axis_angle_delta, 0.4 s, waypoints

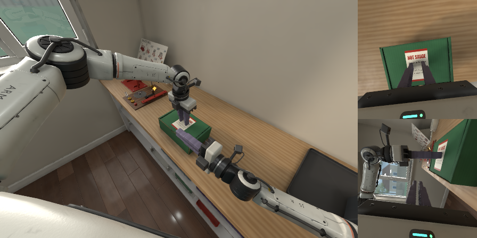R 432 83 171, 56 83 -7, -4 -6 -100, 8. L 572 93 97, 12 -8 -99, -56 -83 0, 28. Base. Head 14 45. Camera 148 19 546, 68 16 -71, 23 -97 0

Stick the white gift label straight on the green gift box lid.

right rotation: -0.22 0.11 0.97 0.8; gripper: 0.9
left position: -1.8 1.1 1.5; rotation: 0.02 0.37 -0.93 1.0
base: 0.0 0.0 0.0
